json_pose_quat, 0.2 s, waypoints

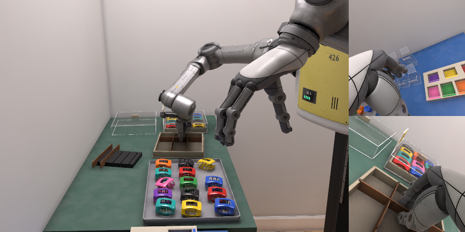R 373 -540 26, -4 -17 -98, -42 -89 17, 8, tips 17 38 134, 26 63 135, 7 63 135, -11 45 66. L 567 317 365, 0 0 -100, -100 0 0, 104, tips 9 10 133, 25 -112 135, 7 -113 135, -11 -113 131. Base. Camera 887 803 566, -32 -90 -29, -94 35 -2
{"right": {"position": [0.373, -0.540, 0.026], "rotation": [0.088, 0.973, -0.213, 0.000], "gripper": 0.008, "thumb": [0.017, 0.038, 0.134], "index": [0.026, 0.063, 0.135], "middle": [0.007, 0.063, 0.135], "ring": [-0.011, 0.045, 0.066]}, "left": {"position": [0.567, 0.317, 0.365], "rotation": [0.001, 0.707, -0.707, -0.001], "gripper": 0.104, "thumb": [0.009, 0.010, 0.133], "index": [0.025, -0.112, 0.135], "middle": [0.007, -0.113, 0.135], "ring": [-0.011, -0.113, 0.131]}, "base": [0.000, 0.000, 0.000]}

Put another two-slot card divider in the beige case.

{"right": {"position": [0.373, -0.540, 0.051], "rotation": [0.085, 0.974, -0.208, 0.003], "gripper": 0.013, "thumb": [0.016, 0.036, 0.134], "index": [0.026, 0.065, 0.135], "middle": [0.007, 0.065, 0.135], "ring": [-0.011, 0.043, 0.071]}, "left": {"position": [0.567, 0.318, 0.365]}, "base": [0.000, 0.001, 0.000]}
